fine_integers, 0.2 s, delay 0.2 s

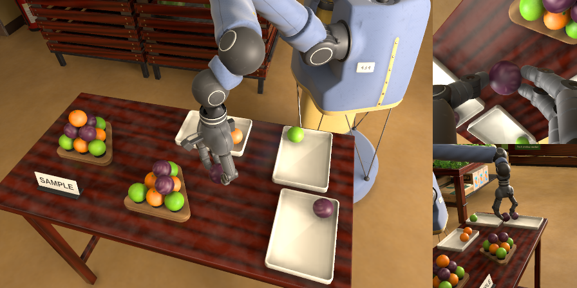R 634 -699 164, 1 1 -100, -93 -36 -1, 44, tips 0 -34 176, 15 33 178, -15 32 178. Base. Camera 1162 -739 833, -68 5 -73, 13 99 -6
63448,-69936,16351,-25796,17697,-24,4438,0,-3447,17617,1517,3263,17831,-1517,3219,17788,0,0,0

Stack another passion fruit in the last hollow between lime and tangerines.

60924,-80234,17853,-25509,18272,-144,2996,0,-2715,17481,1517,2675,17667,-1517,2694,17688,-1,9,-1
